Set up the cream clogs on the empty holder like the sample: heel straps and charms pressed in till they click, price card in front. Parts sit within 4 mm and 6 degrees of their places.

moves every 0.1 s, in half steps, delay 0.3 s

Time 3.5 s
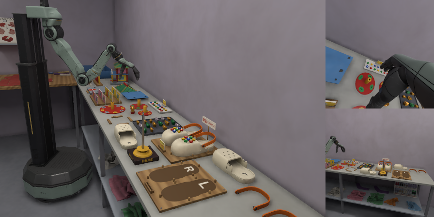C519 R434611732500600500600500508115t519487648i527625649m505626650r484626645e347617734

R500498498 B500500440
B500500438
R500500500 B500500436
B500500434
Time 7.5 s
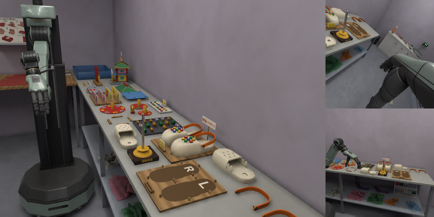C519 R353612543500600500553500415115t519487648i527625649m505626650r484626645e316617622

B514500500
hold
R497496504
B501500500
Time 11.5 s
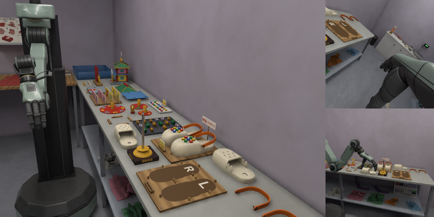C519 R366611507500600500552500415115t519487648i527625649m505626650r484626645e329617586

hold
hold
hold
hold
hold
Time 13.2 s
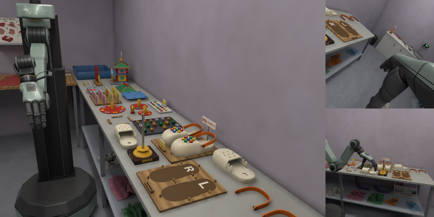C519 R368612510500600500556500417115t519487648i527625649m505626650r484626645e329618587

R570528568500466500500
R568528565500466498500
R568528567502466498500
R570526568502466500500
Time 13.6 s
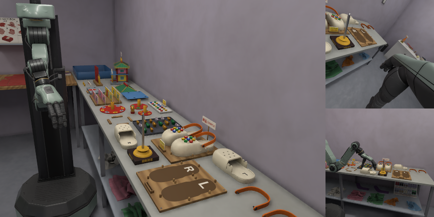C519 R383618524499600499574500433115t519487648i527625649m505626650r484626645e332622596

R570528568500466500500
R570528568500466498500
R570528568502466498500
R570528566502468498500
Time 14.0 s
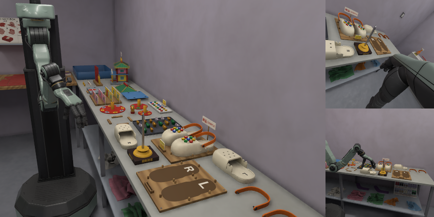C519 R398624539499600499589501455115t519487648i527625649m505626650r484626645e335624603

R570528568500468498500
R568528567500466498500
R568526567500466498500
R570526566500466498500
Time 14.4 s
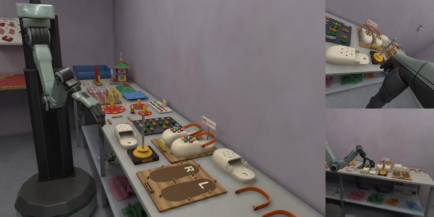C519 R414631555499600500598501480115t519487648i527625649m505626650r484626645e339625608

R570528566500466498500
R570528566502466498500
R570526566502466498500
R566528565500468498500
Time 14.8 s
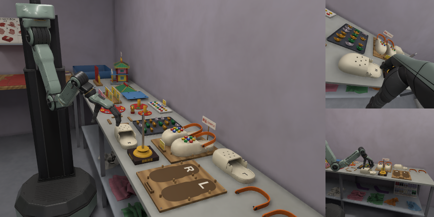C519 R429637570500600499600501506115t519487648i527625649m505626650r484626645e345624611

R559530557500472498500
R548534545500478500500
R528536524500488498500
R509534508500496498500
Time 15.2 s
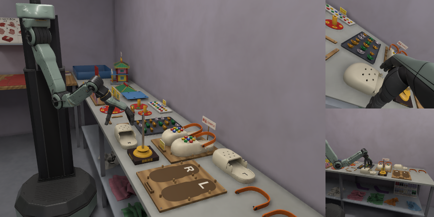C519 R444644585499600500595501531115t519487648i527625649m505626650r484626645e352622613

R500520500
hold
hold
hold
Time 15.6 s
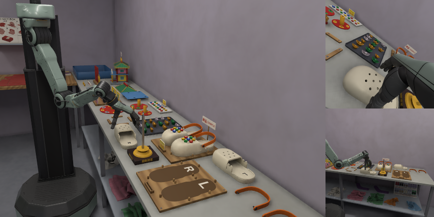C519 R448650588500600500593501537115t519487648i527625649m505626650r484626645e353622615

R500518500
R500536500
R500542500
R500540500500498498500
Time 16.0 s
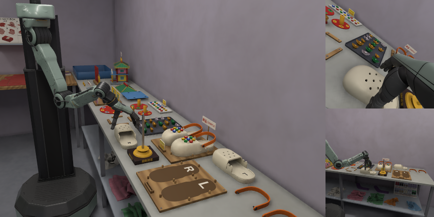C519 R448652588500600500593500536115t519487648i527625649m505626650r484626645e352622615

R500536500
R500528500
R500516500
hold
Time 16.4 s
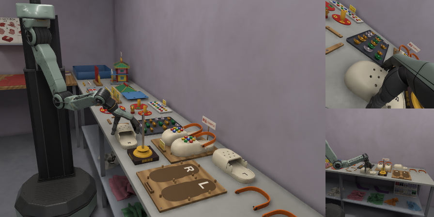C519 R448661588500600500593499537115t519487648i527625649m505626650r484626645e350623616

hold
Rt500502501i500498501m500498500r500498500
Rt500505501i500495501m500495500r500495500
Rt500504501m500495500r500495500
Rt500505500i500495500m500495500r500495500
Rt500506500i500496500m500495500r500495500
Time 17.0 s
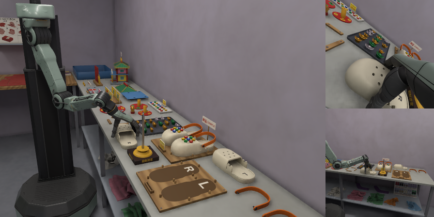C519 R448663588501600500593499537115t519489648i527624650m505625650r484625645e350624616

Ri500496500m500495500r500495500
Rt500505500i500496500m500495500r500495500
Rt499500500i500501500m500495500r500495500
Rt500507501i500498500m500499500r500496500
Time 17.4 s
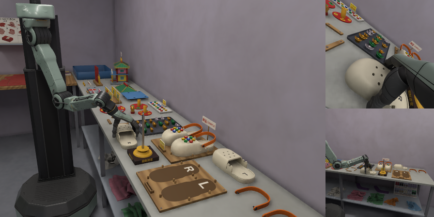C519 R448663588501600500593499537103t520496649i527617650m505618650r484618645e350624616

Rt500514502i500495501m500499500
R500498500t500520501i500491501m500497500
R500492500t500517501
R500482500t500516501i500491501m500494500r500497500
R500468500r500496501
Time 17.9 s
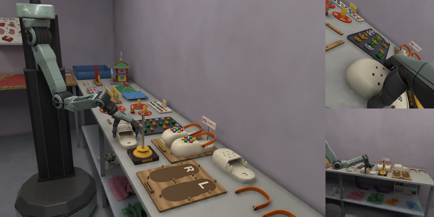C519 R448663588501600500593499537098t520498649i527615650m505616650r484614645e350624616

R500458500t500515500i500490501m500494500
R500456500r500496500
R500458500
R500462500
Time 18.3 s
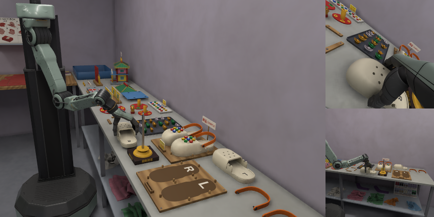C519 R448658588501600500593499537092t520502649i527614650m505614650r484613646e351623615

R500470500t499512501m500496500r500497500
R500482500t499514500i500490500m500493500r500496500
hold
hold
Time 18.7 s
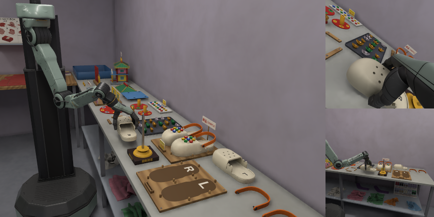C519 R448649588501600500593499537088t520505649i527612650m505612650r484611645e353622614

Rt500514500m500496500r500496500
R500496500
R498470500t500515500i500491501m500494500
R497446505500498500500
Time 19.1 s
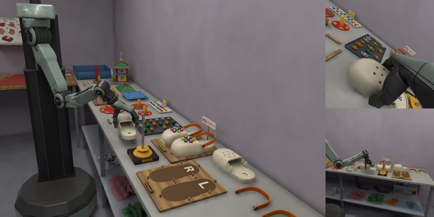C519 R448648588501600500593499537084t520506649i527609650m505610650r484608645e353622614

R490442529500490500500
R482454556500480500500t500515499r501497500
R476474575500474500500
R470490584500470502500
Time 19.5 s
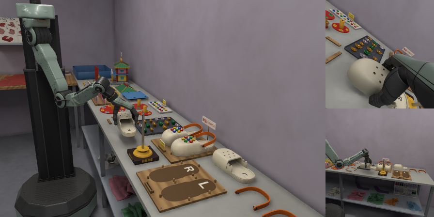C519 R447640589501600500592499539082t519507649i527608650m505608650r484607645e355620613

R469500588502468502500
R469500588502466500500
R471500582502468500500t500512500i500492500r500496500
R474500576502472500500
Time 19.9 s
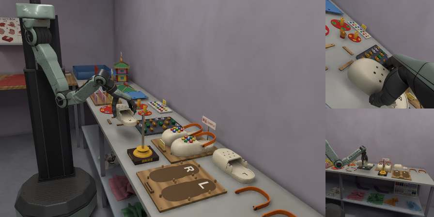C519 R442635606501600499582500557079t520509649i527607651m505608650r484606645e354623619

R478500565502476500500t500514499i500490499m500494499
R483502550502482500500
R493500525502490500500
R496500507
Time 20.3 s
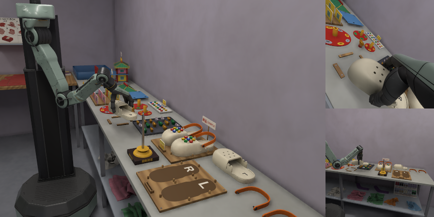C519 R436635624501600500567499574078t520509649i527606650m505607650r484605645e351625625

hold
hold
hold
B500500497
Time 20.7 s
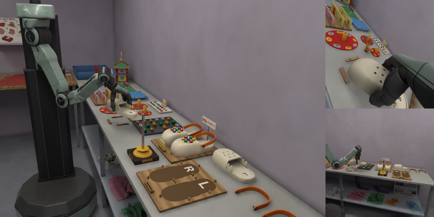C519 R434635628501600501562499578077t520509648i527605650m505605650r484604645e351625626

B500500495
Rt500514500r500497500 B500500496
hold
hold
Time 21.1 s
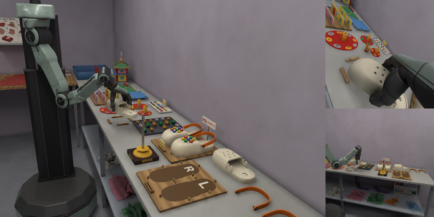C519 R434635628501600501563499578076t520510648i527605650m505605650r484604645e351625625

hold
hold
hold
hold
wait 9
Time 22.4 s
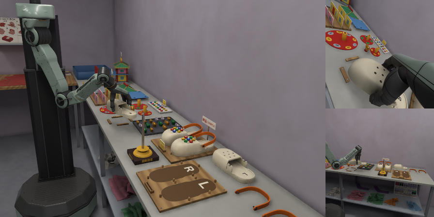C519 R434635627501600501563499578075t520510649i527605650m505605650r484604645e350625625

hold
hold
hold
B500500499
B500500497
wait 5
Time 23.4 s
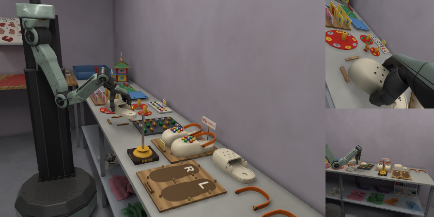C519 R433635627501600501564499577075t520510649i527605650m505605650r484604645e350625625

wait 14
B500500497
hold
hold
hold
hold
hold
hold
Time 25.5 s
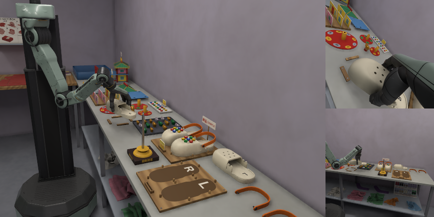C519 R433635626501600501564499577075t520510649i527605650m505605650r484604645e350625625

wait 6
Ri499492501m501496500r499497500
hold
hold
hold
hold
hold
B499500500
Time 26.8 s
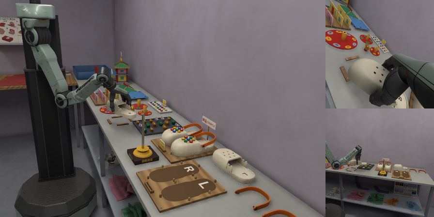C519 R433635626501600501564499577075t520510649i527605650m506605650r483603645e350625625

B492500500
B479500500
B466500501
B457500501
B454500501
B456500500
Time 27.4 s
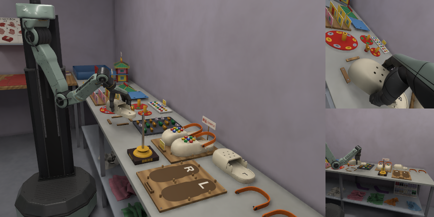C519 R432636631501600501564498577075t520510649i527605650m506605650r483603645e347625633

B463500500
B475500500
B489500500
B498500495
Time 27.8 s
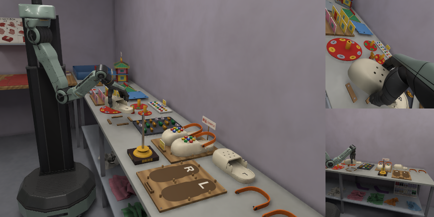C519 R425635651501600501564499577075t520510649i527605650m506605650r483603645e341625651

B501500484
B501500471
B500500461
R498498500 B500500453
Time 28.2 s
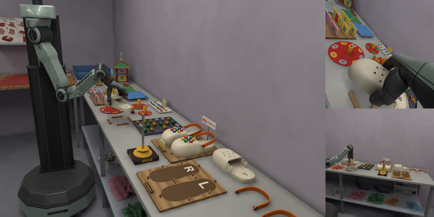C519 R423635654501600501565499576075t520510649i527605650m506605650r483603645e339625653

R498498498 B500500446
B500500442
B500500441
B500500443
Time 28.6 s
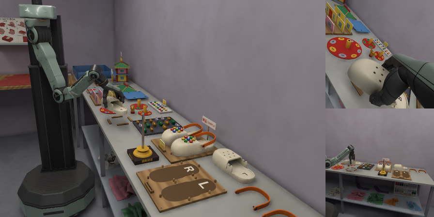C519 R417635637501600501574499567075t520510649i526605650m506605650r483603645e334625646

B500500447
Rr501497500 B500500454
B500500462
B500500473
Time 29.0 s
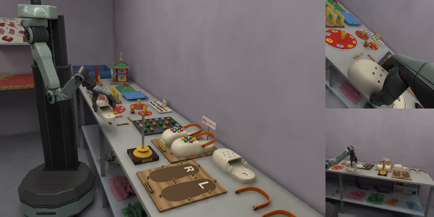C519 R406635616501600501585499553075t520511649i526605650m506605650r483603645e326625640

B500500484
R502500502 B501500495
R502500502 B504500502
B510500505
